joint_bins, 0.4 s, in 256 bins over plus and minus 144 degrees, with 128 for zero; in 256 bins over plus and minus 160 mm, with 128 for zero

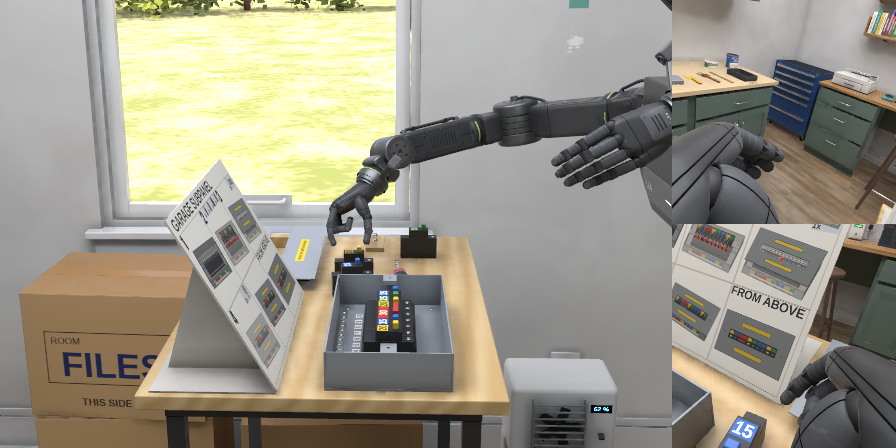R joints 77 44 -85 75 97 -38 26, 649 -161 101, -8 52 -85, 99 15 0, 33, tips 13 8 104, 13 71 105, 5 36 62, -8 34 55, -18 33 50. L joints 87 128 -55 140 85 -51 97, 350 417 379, 69 -42 -59, -55 -83 -6, 81, tips 13 10 103, 18 -89 104, 3 -89 105, -11 -90 102, -24 -88 86. Torso joints 695. Base. Camera 585 1540 619, 5 -96 -27, -100 -5 -1

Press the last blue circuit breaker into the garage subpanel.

126 126 126 128 123 131 132 104 128 128 128 128 128 128 128 128 128 128 128 128 128 128 128 128 128 128 128 128 128 128 255 128 128 128 128 128 128 128 128 128 128 128 128 128 128 128 128 128 128 128
